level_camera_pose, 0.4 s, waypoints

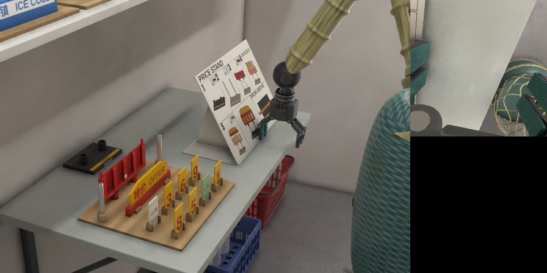R 265 860 1697, 0 100 -1, 91 0 -41, 112. Base. Camera 866, 1 45 89, 100 -2 0
R566715674500600499591500459112 B500500500

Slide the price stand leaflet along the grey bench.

R562715676500600499591500459112
